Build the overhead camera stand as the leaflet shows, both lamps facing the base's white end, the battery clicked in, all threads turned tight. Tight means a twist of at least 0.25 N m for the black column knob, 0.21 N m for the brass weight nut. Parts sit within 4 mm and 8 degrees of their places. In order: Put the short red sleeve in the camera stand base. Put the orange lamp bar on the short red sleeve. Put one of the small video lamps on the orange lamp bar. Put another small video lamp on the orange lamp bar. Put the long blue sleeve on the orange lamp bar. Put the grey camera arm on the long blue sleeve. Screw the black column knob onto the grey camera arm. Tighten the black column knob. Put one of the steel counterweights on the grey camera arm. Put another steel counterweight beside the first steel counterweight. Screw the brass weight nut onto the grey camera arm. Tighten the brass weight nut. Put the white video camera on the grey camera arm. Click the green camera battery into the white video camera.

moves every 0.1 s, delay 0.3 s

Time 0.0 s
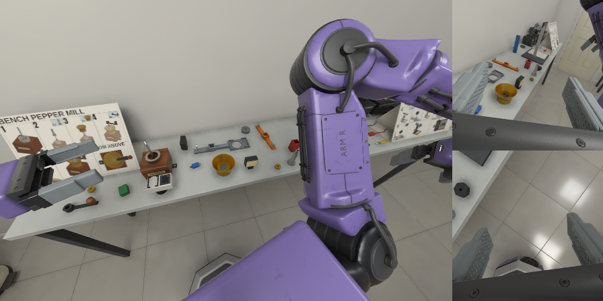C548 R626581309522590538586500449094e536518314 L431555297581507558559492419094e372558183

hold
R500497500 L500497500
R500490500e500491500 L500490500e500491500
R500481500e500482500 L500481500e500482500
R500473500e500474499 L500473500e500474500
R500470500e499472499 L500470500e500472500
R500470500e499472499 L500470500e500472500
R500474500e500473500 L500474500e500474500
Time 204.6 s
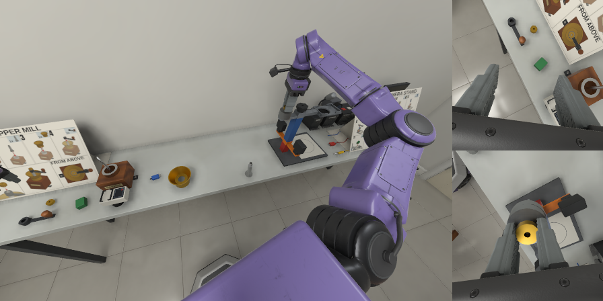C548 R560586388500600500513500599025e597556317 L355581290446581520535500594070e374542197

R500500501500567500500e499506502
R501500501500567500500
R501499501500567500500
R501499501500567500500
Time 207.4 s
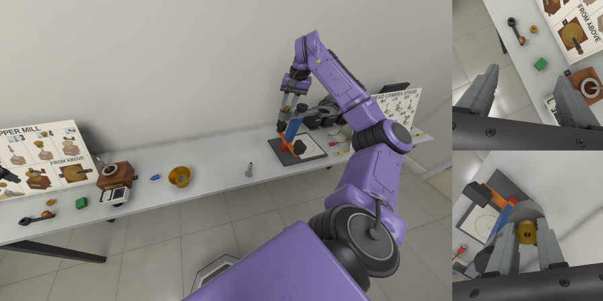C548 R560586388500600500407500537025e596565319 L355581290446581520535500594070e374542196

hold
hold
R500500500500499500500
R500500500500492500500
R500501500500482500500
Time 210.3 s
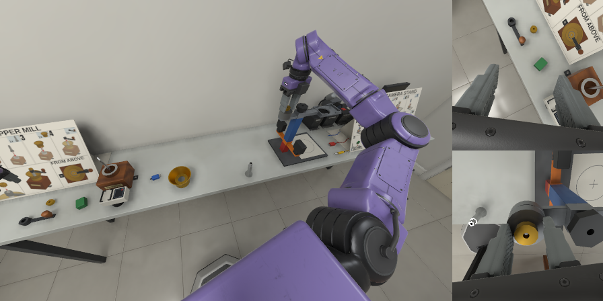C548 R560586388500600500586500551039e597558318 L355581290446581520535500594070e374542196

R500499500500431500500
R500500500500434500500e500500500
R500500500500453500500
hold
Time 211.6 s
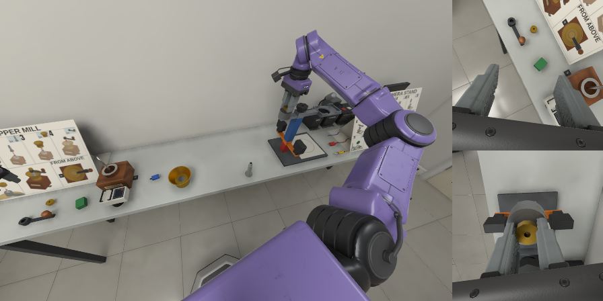C548 R560586388500600500460500591025e597556317 L355581290446581520535500594070e374542196

R500499500500564500500
R500499500500566500500
R500499500500567500500
R500499501500567500500
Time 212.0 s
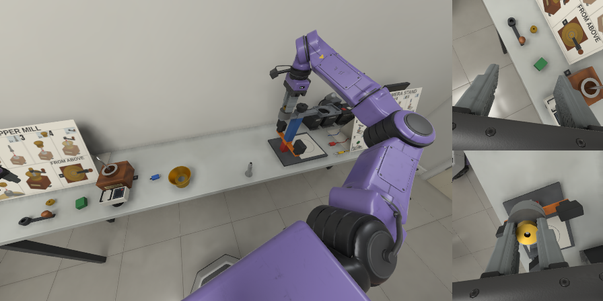C548 R560586388500600500499500600025e597556317 L355581290446581520535500594070e374542196

R500499501500567500500
R500499501500567500500
R501499501500567500500
R501499501500567500500
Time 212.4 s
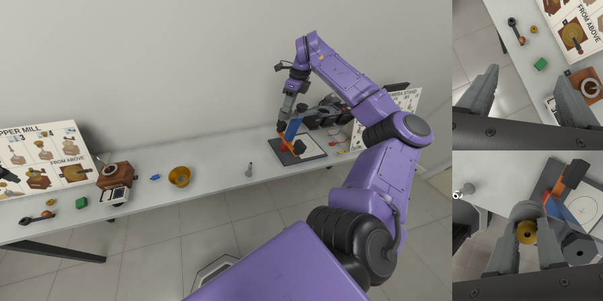C548 R560586388500600500570500571025e597557317 L355581290446581520535500594070e374542196

R501499502500567500500e499507502
R501499502500567500500
R502499502500567500500
R502499502501567500500
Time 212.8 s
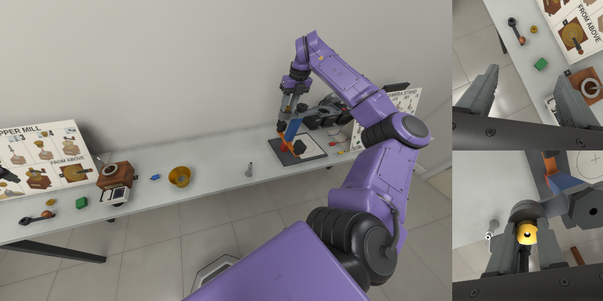C548 R560586388500600500600500500025e597558318 L355581290446581520535500594070e374542196

R502499501501567499500
R502499501500567499500
R502499501500567499500
R503499501500567500500
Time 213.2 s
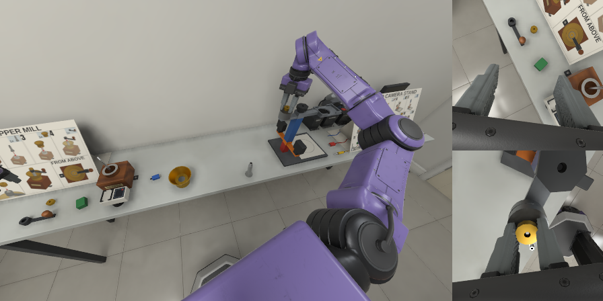C548 R560587388500600499570500429025e597560318 L355581290446581520535500594070e374542196

R503499500500567500500
R503499500500567500500
R503499500500567500500
R503499500500567500500
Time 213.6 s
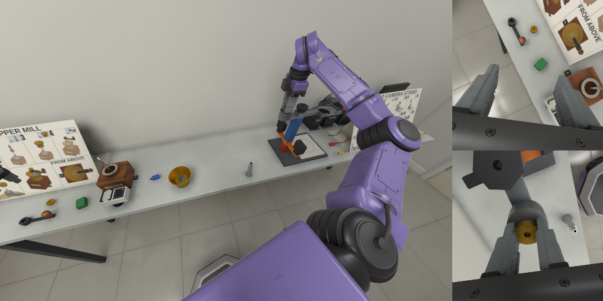C548 R560587388500600500498500400025e597561318 L355581290446582520535500594070e374542196

R502499499500567500500
R502499499500567500500e498506503
R502499499499566500500
R502499499499563500500
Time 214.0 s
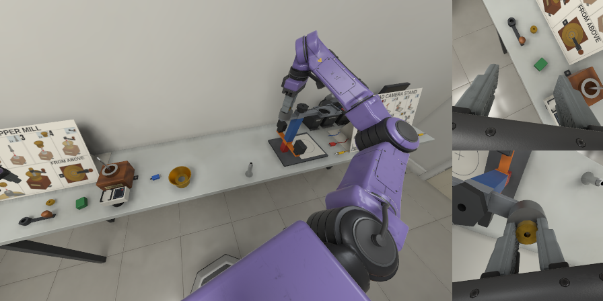C548 R560587388500600500428500431025e597562319 L355581290446582520535500594070e374542196

R502499499500560500500
R502499499500546500500
R501499499500527500500
hold
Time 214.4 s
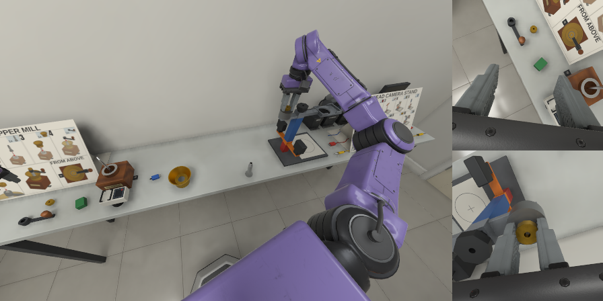C548 R560586388500600500400500502025e596564319 L355581290446582520535500594070e374542196

hold
hold
R501499499500500500514
hold
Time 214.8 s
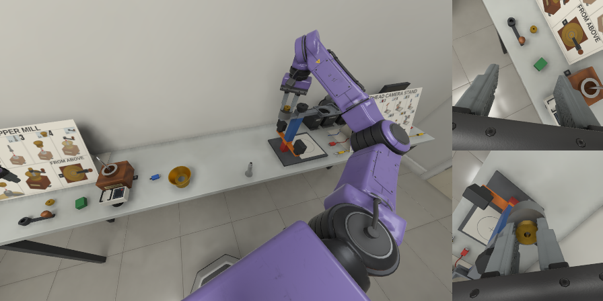C548 R560586388500600500409500541025e596565320 L355581290446581520535500594070e374542196

hold
hold
hold
R500500500500495500500
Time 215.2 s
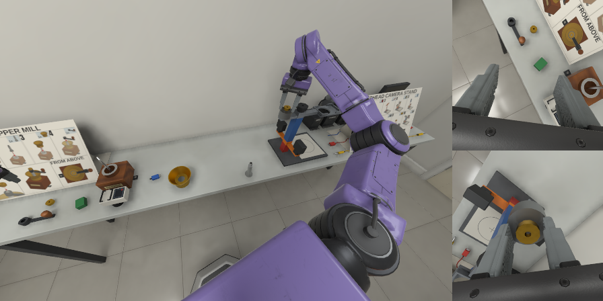C548 R560586388500600500409500542039e596566320 L355581290446581520535500594070e374542196

R500500499500487500500
R500500499500471500500
R500500500500453500500
R500500500500440500500
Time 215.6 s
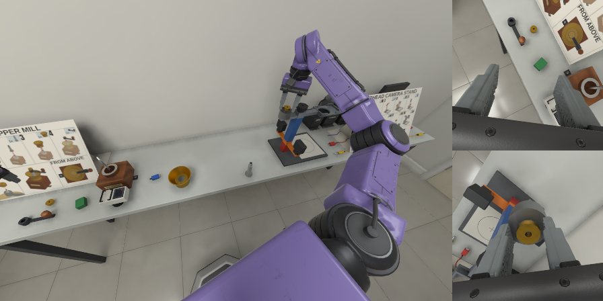C548 R560586388500600500408500539039e596566320 L355581290446581520535500594070e374542196

R500500500500433500500
R500500500500431500500
R500500500500431500500
R500500500500431500500
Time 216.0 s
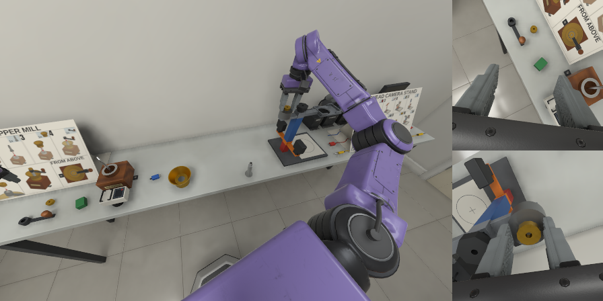C548 R560586388500600500401500485039e596564320 L355581290446581520535500594070e374542196

R500500500500431500500
R500500500500431500500e500499500
R500500500500431500500
R500500499500431500500
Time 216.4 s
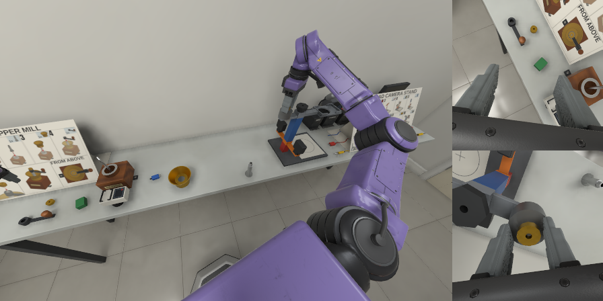C548 R560586388500600500443500418039e596562319 L355581290446581520535500594070e374542196

R500499500501431500500
R500499500501430500500
R500499500501430500500
R500500500500431500500
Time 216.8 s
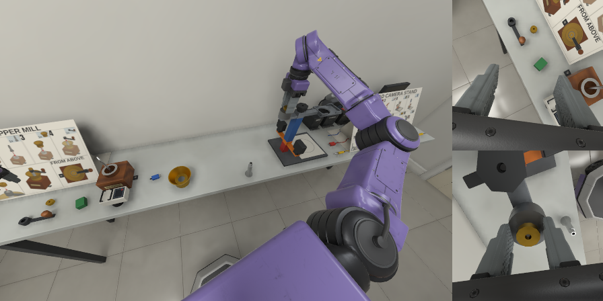C548 R560586388500600500522500402039e596562319 L355581290446581520535500594070e374542196

R500500500500431500500
R500500500500431500500
R500500500500431500500
R500500500500431500500
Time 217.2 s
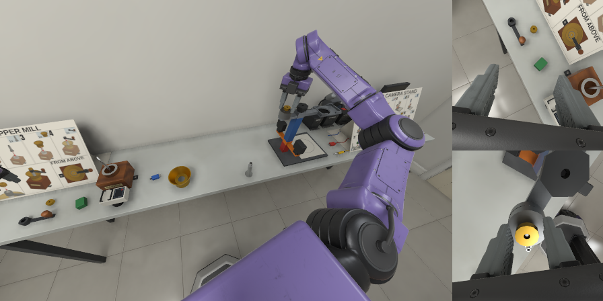C548 R560586388500600500586500450039e597560318 L355581290446581520535500594070e374542196

R500500499500431500500
R500499500500430500500e501499498
R500500500500430500500
R500500500500431500500
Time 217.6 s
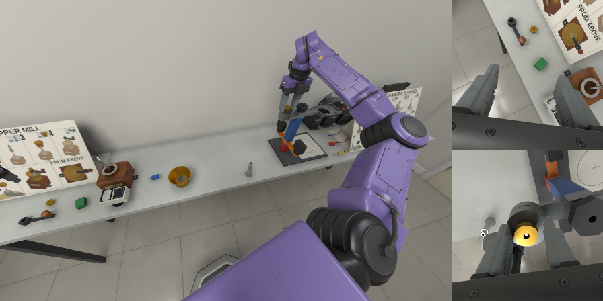C548 R560586388500600500596500529039e597558318 L355581290446581520535500594070e374542196

R500500500500431500500
R500500500500431500500
R500500500500431500500
R500499500500445500500
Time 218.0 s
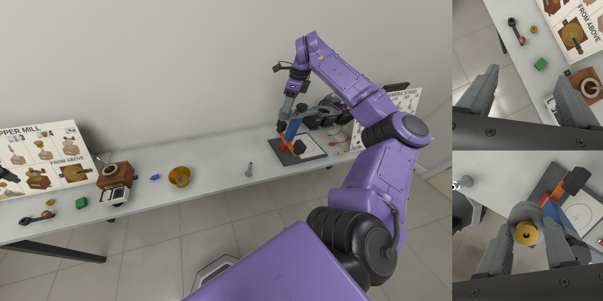C548 R560587388500600500544500590039e597558317 L355581290446581520535500594070e374542196

R500499499500467500500
hold
R500500500500496500461
hold
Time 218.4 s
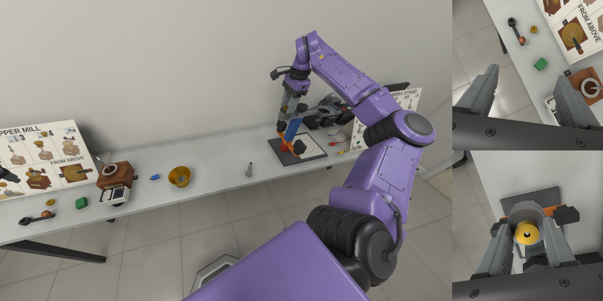C548 R560586388500600500472500596039e597556317 L355581290446581520535500594070e374542196

hold
hold
hold
R500500500500514500500
R501500500500535500500
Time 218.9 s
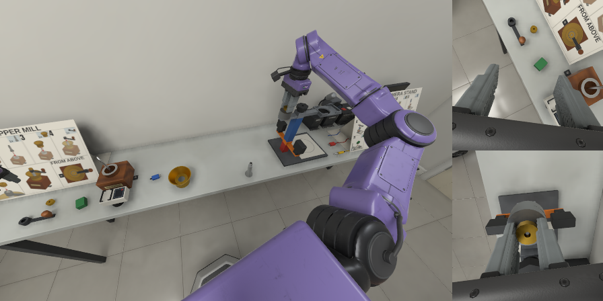C548 R560586388500600500465500594025e597556317 L355581290446581520535500594070e374542196

R501500500500554500500
R501500500500563500500e499507503
R500500500500565500500
R500500500500566500500
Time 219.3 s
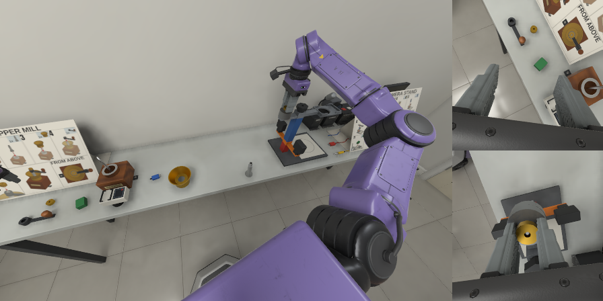C548 R560586388500600500488500599025e597556317 L355581290446581520535500594070e374542196

R500500500500566500500
R501500501500566500500
R501500501500566500500
R501500501500566500500
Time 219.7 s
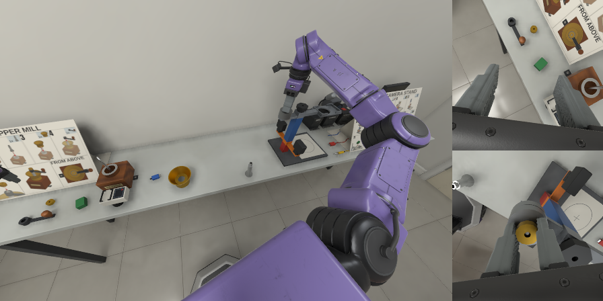C548 R560586388500600500560500580025e597558318 L355581290446581520535500594070e374542196

R501500501500566500500
R501500501500566500500
R501500501500567500500
R502500501500567500500
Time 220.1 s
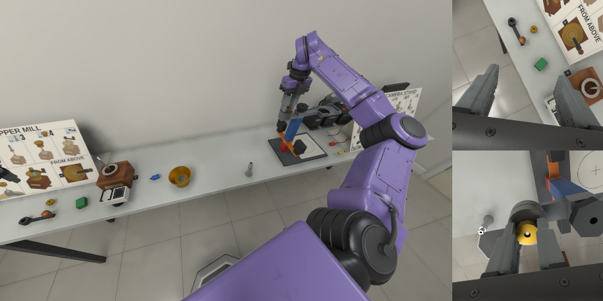C548 R560586388500600500599500514025e597559318 L355581290446581520535500594070e374542197

R502500501500566500500
R502500501500566500500
R502500501500566500500
R502500501500566500500e499506502
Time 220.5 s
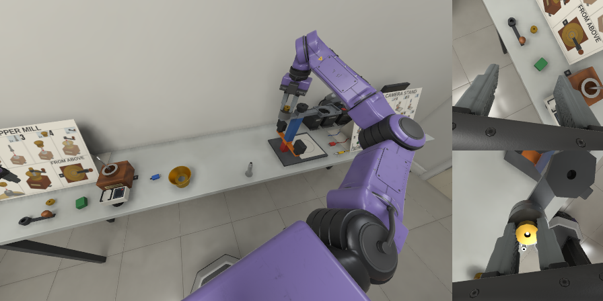C548 R560586388500600500580500440025e597560318 L355581290446581520535500594070e374542197

R502500501500566500500
R502500500500567500500
R502500500500567500500
R502500500500566500500
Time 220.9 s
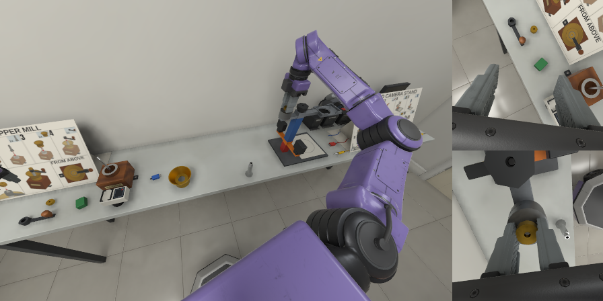C548 R560586388500600500514500401025e597561318 L355581290446582520535500594070e374542196

R502500500500566500500
R502500500500566500500
R502499499500566500500
R502499499500566500500e499507502
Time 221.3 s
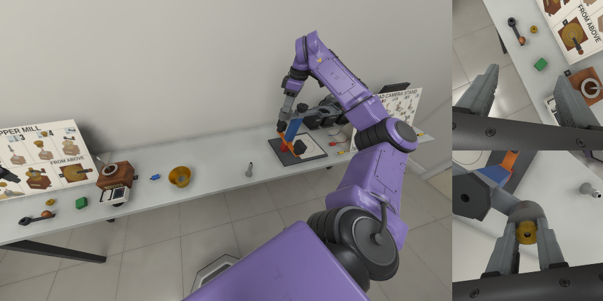C548 R560586388500600500440500420025e597563319 L355581290446582520535500594070e374542196

R502499499500566500500
R502499499500566500500
R501499499500553500500
R501499499500532500500
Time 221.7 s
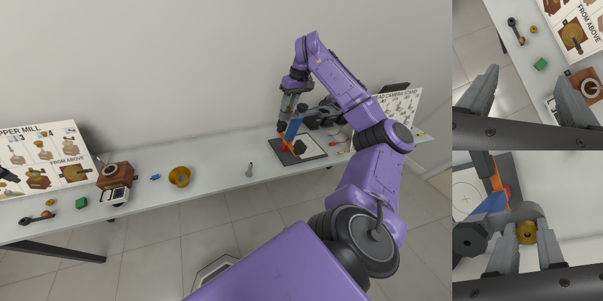C548 R560587388500600500401500486025e596564319 L355581290446582520535500594070e374542196

hold
hold
hold
hold
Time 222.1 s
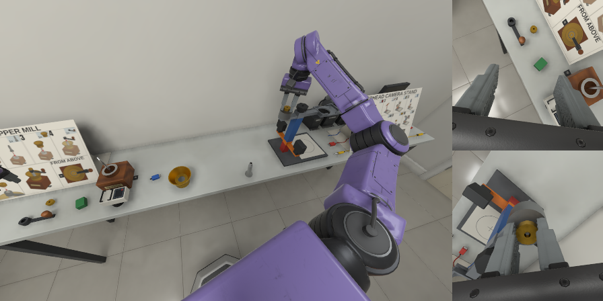C548 R560587388500600500409500540025e596566320 L355581290446581520535500594070e374542196

R501499499500500500514
hold
hold
R500500500
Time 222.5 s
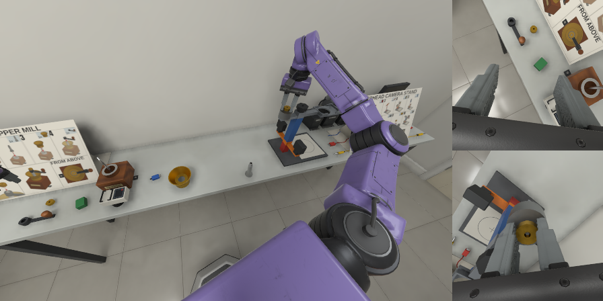C548 R560587388500600500409500542030e596566320 L355581290446581520535500594070e374542196

R500500500500498500500
R500501500500491500500
R500501500500480500500
R500500500500464500500
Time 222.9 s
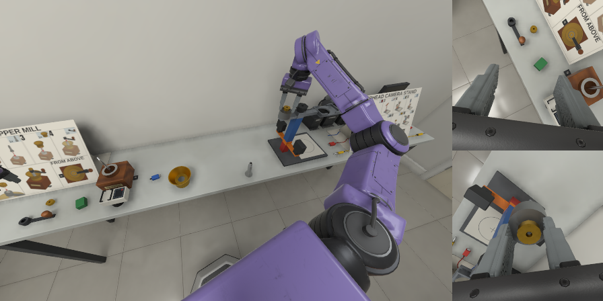C548 R560586388500600500409500542039e596566320 L355581290446581520535500594070e374542196

R500500500500449500500
R500500500500440500500
R500500499500437500500
R500500500500436500500
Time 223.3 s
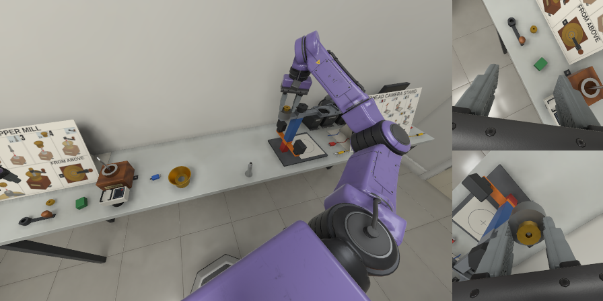C548 R560587388500600500401500515039e596566320 L355581290446581520535500594070e374542196

R500499500500436500500
R500500500500436500500
R500500500500436500500
R500500500500436500500
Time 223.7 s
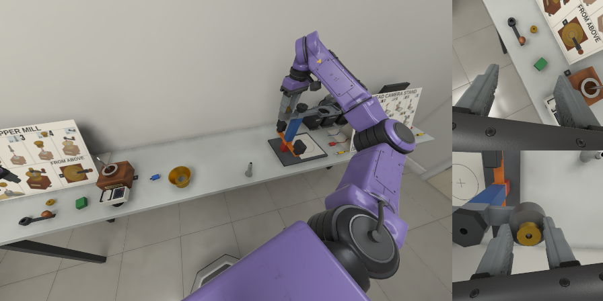C548 R560587388500600500417500444039e596564319 L355581290446581520535500594070e374542196

R500499500500436500500
R500500500500436500500e500500500
R500500500500436499500
R500500500500436500500
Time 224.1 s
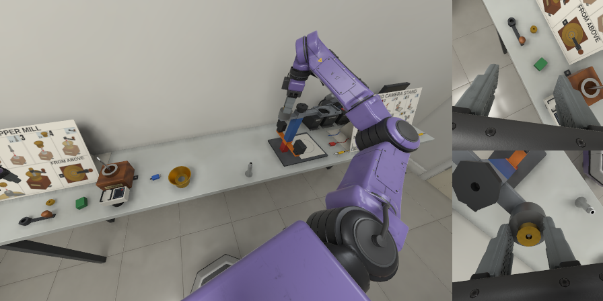C548 R560587388500600500478500402039e597562319 L355581290446581520535500594070e374542196

R500500500500436500500
R500500500501436500500
R500500499501436500500
R500499499500436500500
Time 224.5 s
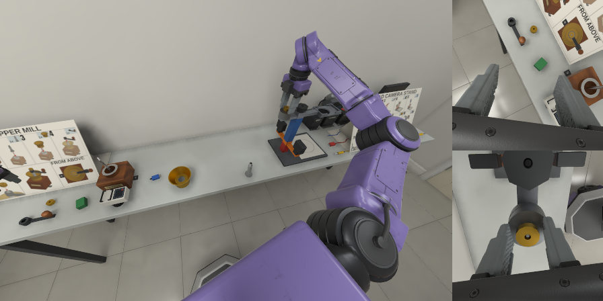C548 R560587388500600499552499414039e597562319 L355581290446581520535500594070e374542196

R500499500500436500500
R500500500500436500500
R500500500500436500500
R500500500500436500500
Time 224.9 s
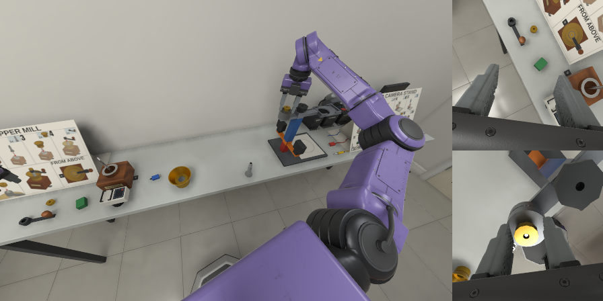C548 R560587388500600500596500474039e597560318 L355581290446581520535500594070e374542196

R500499500500436500500
R500500500500436500500
R500500500500441500500
R500500500500460500500e500501500
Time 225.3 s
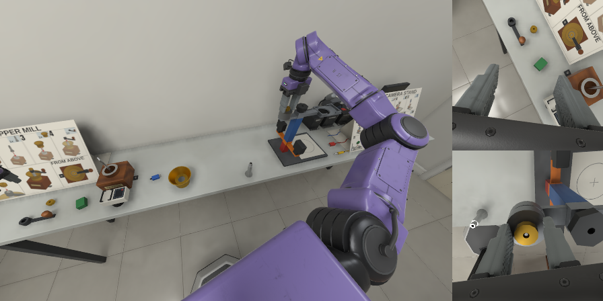C548 R560587388500600500588500548039e597559318 L355581290446581520535500594070e374542196

R500500500500479500500
hold
R500500500500499500461
hold
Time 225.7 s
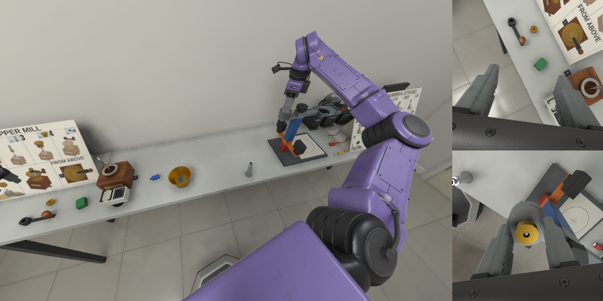C548 R560587388500600500544500590039e597558317 L355581290446581520535500594070e374542196

hold
hold
R501499501500505500500
R501499500500524500500
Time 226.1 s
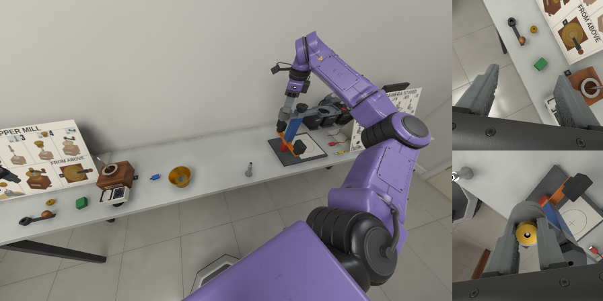C548 R560587388500600500542500591025e597558318 L355581290446581520535500594070e374542197

R501499501500545500500
R501499501500559500500
R501499501500565500500
R501499501500567500500
R501499501500567500500
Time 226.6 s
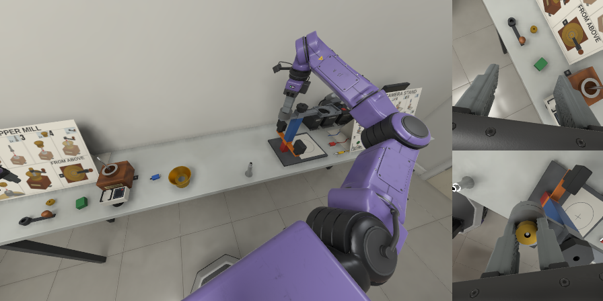C548 R560587388500600500561500579025e597558317 L355581290446581520535500594070e374542196

R501499501500567500500
R501499501500567500500
R501499501500567500500
R502499501500567500500e499506502
